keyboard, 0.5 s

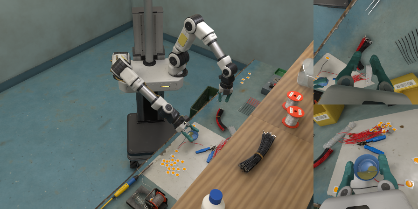R 183 1045 925, 75 53 -40, -47 0 -88, 57. L 375 1004 1157, -2 100 -6, 99 1 -12, 21. Camera 1108, 0 67 74, 100 1 0

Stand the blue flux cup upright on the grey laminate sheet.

R> d44 f35 w42 q9 x4 L> a51 f6 s18 k5 e17 j1
